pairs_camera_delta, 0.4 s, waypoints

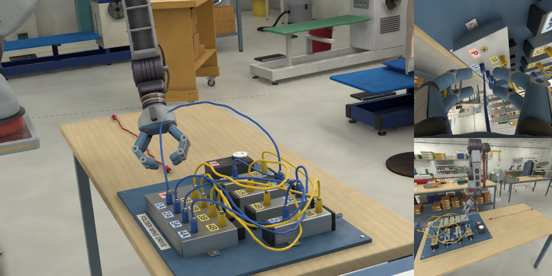R -100 66 1569, 19 93 -32, 97 -22 -6, 32, tips 18 -24 131, 18 24 131, -18 25 130, -18 -25 131. Base. Camera 661, -7 -95 -31

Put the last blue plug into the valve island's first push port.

position x=-22 y=-92 z=+53 rotation rx=+0.0 ry=+0.0 rz=-0.1 grip=+1 thumb thumb_x=+0 thumb_y=+0 thumb_z=+1 index index_x=+0 index_y=+0 index_z=+0 middle middle_x=+0 middle_y=+0 middle_z=+0 ring ring_x=+0 ring_y=+0 ring_z=+0 | base forward=+0 left=+0 turn_left=+0.0
